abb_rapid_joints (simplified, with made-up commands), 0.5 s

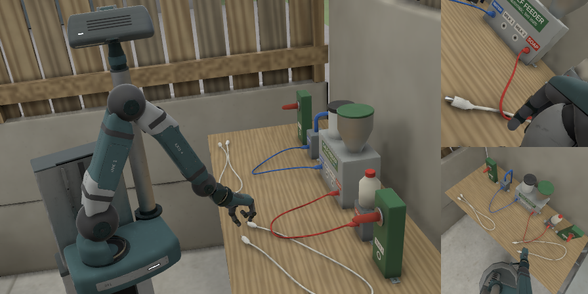R joints -89 19 137 -17 6, 51 458 913, -6 9 -99, 10 99 8, 14, tips 15 26 124, 15 67 126, 6 43 74. Torso joints 624. Base. Camera 1182 -121 1780, -82 38 -42, 46 88 -11
MoveAbsJ [-88.8,18.7,136.8,-17.5,5.9], v10, fine, tool0;
g_MoveTo 14.2;
Set_thumb [15.1,26.3,123.9];
Set_index [15.2,67.4,125.6];
Set_middle [6.5,43.5,74.1];
Set_torso [624.3];
Set_base [0.0,0.0,0.0];

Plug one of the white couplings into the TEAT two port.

MoveAbsJ [-90.8,19.1,134.8,-11.5,-8.9], v50, fine, tool0;
g_MoveTo 13.7;
Set_thumb [15.2,25.4,124.0];
Set_index [15.3,67.8,125.6];
Set_middle [6.2,43.0,73.7];
Set_base [-0.1,0.0,0.0];
